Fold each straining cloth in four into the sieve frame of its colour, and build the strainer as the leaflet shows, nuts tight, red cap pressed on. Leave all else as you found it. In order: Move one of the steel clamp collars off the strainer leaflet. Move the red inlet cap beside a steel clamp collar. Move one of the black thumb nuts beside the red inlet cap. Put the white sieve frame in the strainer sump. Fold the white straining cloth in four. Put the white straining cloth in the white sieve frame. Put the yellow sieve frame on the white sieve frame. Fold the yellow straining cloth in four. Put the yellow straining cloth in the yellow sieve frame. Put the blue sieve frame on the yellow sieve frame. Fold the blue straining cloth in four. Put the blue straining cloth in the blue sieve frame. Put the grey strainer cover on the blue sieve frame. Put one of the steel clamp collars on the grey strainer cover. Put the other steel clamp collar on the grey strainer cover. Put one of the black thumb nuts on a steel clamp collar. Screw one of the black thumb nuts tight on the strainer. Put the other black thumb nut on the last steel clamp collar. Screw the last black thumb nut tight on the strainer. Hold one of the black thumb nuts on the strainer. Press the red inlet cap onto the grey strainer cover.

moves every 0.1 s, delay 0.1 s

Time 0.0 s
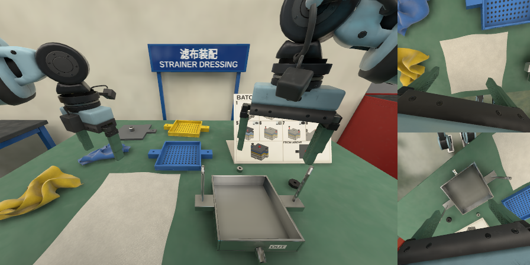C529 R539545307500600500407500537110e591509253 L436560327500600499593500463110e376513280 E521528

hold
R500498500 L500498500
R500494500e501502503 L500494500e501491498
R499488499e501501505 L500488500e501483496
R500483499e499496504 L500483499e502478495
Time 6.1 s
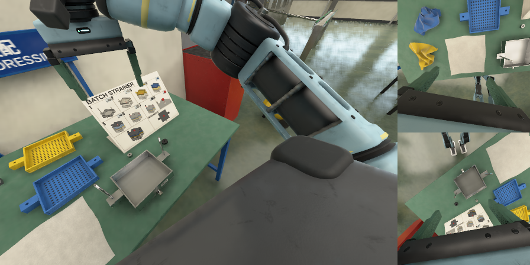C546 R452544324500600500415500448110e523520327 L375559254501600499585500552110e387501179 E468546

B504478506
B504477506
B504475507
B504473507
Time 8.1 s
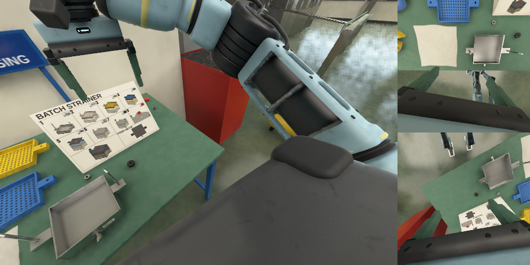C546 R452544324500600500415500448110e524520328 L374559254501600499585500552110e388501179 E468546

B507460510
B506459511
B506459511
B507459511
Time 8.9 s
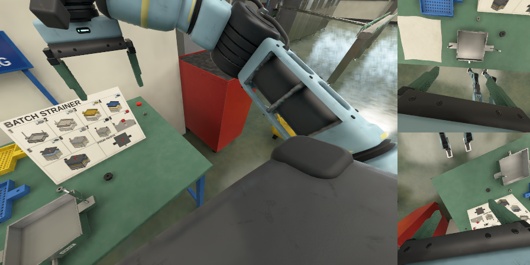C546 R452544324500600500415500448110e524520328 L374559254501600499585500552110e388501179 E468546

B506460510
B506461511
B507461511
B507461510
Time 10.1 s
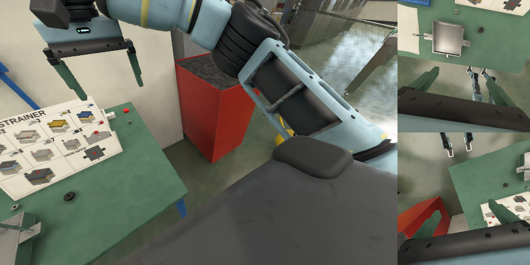C546 R452544324500600500415500448110e523520327 L374559254501600499585500552110e387501179 E468546

B505470508
B505471508
B505472507
B504474507
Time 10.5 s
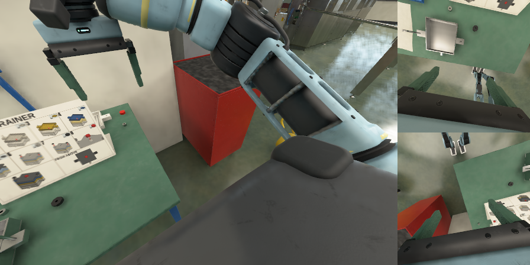C546 R452544324500600500415500448110e522520326 L374559254500600499585500552110e386501178 E468546

B504476507
B504477506
B503478505
B503480505
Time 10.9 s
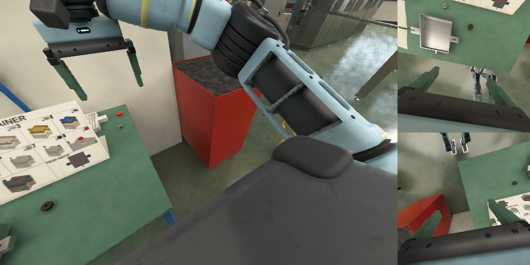C546 R452544324500600500415500448110e523520327 L374559254501600499585500552110e387501179 E468546

B503481505
B503483505
B502485504
B502486504
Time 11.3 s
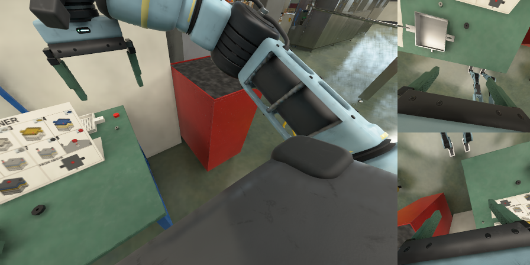C546 R452544324500600500415500448110e522520326 L374559254500600499585500552110e386501178 E468546

B502488503
B502489503
B502491502
B501493502
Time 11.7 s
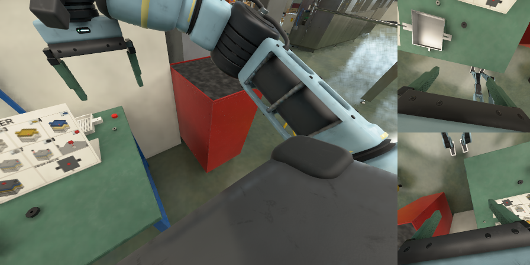C546 R452544324500600500415500448110e522520326 L374559254500600499585500552110e386501178 E468546

B501495501
B500497501
hold
B500498502
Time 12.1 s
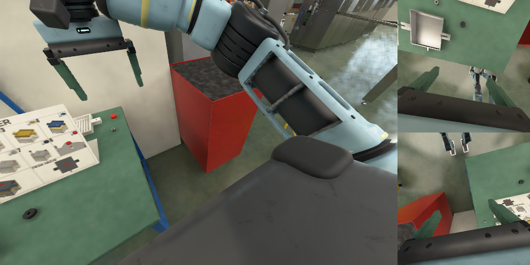C546 R452544324500600500415500448110e522520326 L374559254500600499585500552110e386501178 E468546

B502495505
B503491509
B504487514
B505484518
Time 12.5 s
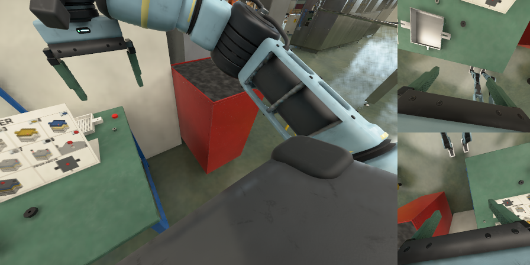C546 R452544324500600500415500448110e523520327 L375559254501600499585500552110e387501178 E468546

B506480523
B507476527
B508473530
B509471532
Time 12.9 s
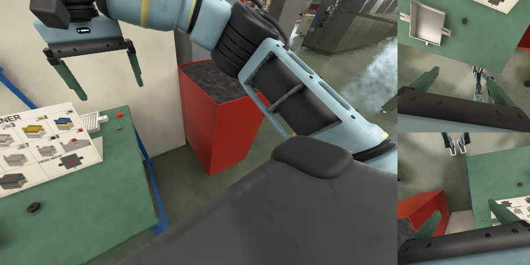C546 R452544324500600500415500448110e523520326 L375559254501600499585500552110e386501179 E468546

B510469535
B511466538
B512465540
B512464542
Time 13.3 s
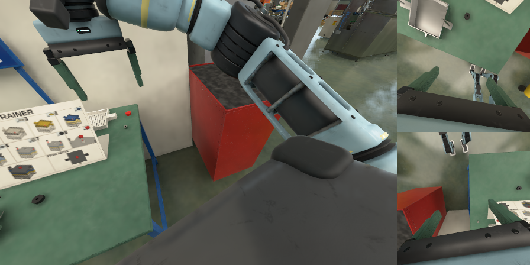C546 R452544324500600500415500448110e522520328 L374559254501600499585500552110e388501178 E468546

B512463542
B512462543
B512462542
B512463542
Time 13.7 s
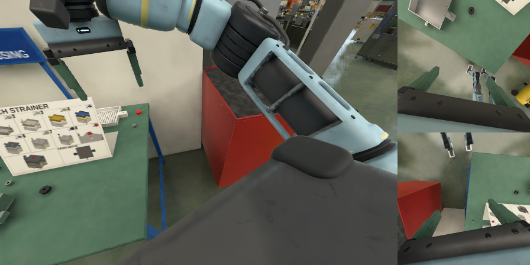C546 R452544324500600500415500448110e522520328 L374559254501600499585500552110e388501178 E468546

B512464541
B511465539
B510467537
B510470535
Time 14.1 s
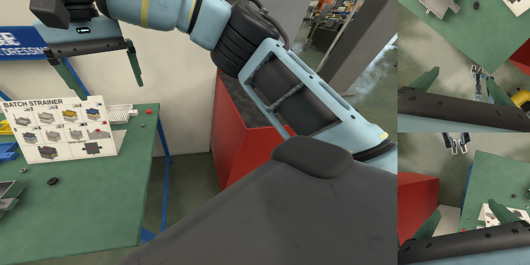C546 R452544324500600500415500448110e522520326 L374559254501600499585500552110e386501178 E468546

B509472532
B508475528
B507478524
B505482521
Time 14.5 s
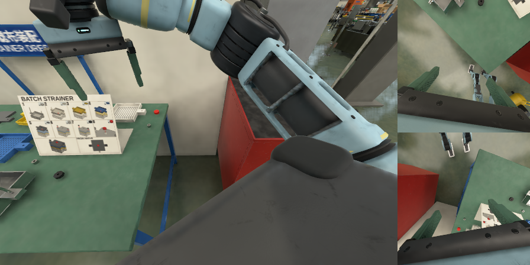C546 R452544324500600500415500448110e522520327 L374559254500600499585500552110e387501178 E468546

B504485517
B503489512
B502493508
hold
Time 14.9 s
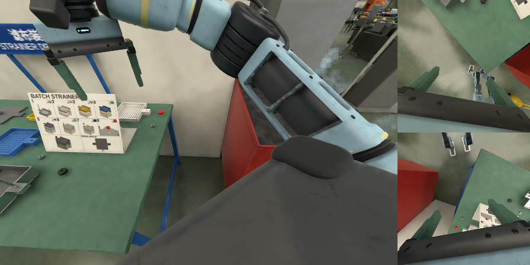C546 R452544324500600500415500448110e522520326 L374559254500600499585500552110e386501178 E468546

hold
hold
B502498504
B507493517
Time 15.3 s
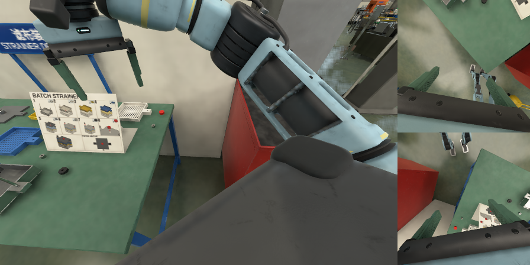C546 R452544324500600500415500448110e522520327 L374559254501600499585500552110e386501178 E468546

B515487535
B522483550
B526481557
B525481555
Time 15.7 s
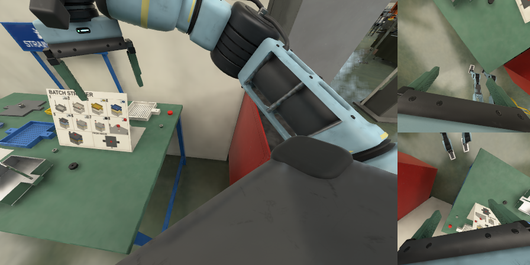C546 R452544324500600500415500448110e522520327 L374559254500600500585500552110e385501179 E468546

B520484545
B511491528
B503497510
B500500501
